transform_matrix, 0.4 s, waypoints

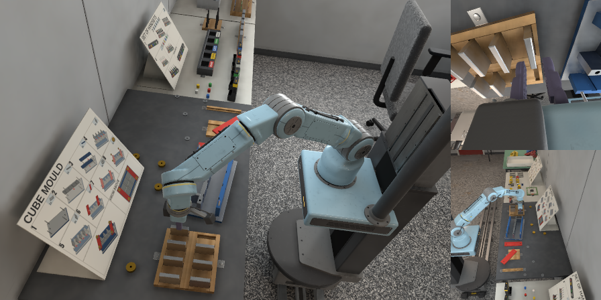R 609 360 82, 0 1 -100, 0 -100 -1, 22. Base. Camera 511 857 928, -1 -70 -71, -99 -8 10
matrix: 1.000 -0.004 -0.001 0.609 -0.004 -1.000 0.011 0.360 -0.001 -0.011 -1.000 0.082; gripper: 0.022
base: 0.000 0.000 0.000

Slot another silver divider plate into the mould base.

matrix: 1.000 -0.001 -0.005 0.610 -0.001 -1.000 0.015 0.360 -0.005 -0.015 -1.000 0.050
